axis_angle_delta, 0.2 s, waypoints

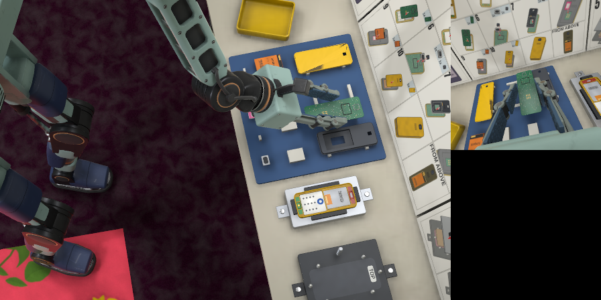R 698 81 891, 69 27 -67, 37 -93 1, 44. Camera 654 -508 2194, -10 34 -94, 98 18 -4

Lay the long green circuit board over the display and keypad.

position: 0.3 -5.4 0.6; rotation: 0.77 0.24 0.59 0.2; gripper: 4.0
